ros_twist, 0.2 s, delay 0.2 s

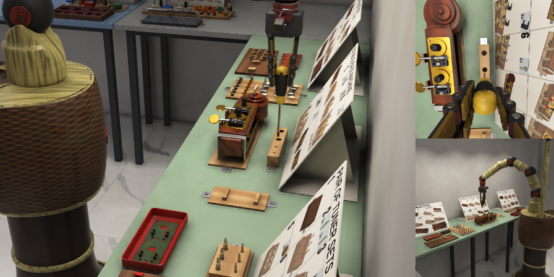R 674 -152 224, 1 0 -100, 91 -41 1, 31. Camera 243 -1487 779, 15 87 -47, 98 -17 0

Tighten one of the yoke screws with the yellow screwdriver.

twist: {linear: {x: -0.011, y: 0.008, z: 0.161}, angular: {x: 0.00, y: 0.01, z: 0.17}}
gripper: {position: 0.022}
